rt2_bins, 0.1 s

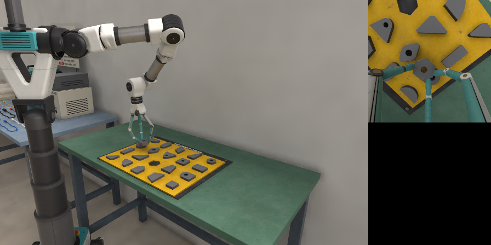R 194 -425 57, -1 -6 -100, 44 90 -6, 37, tips 0 -49 199, 13 8 197, -11 3 196. Base. Camera -1099 -576 572, 95 -6 -31, -6 -100 0

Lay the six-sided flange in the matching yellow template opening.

0 128 128 128 128 128 128 223 128 128 128 128 128 128 128 128 128 128 128 128
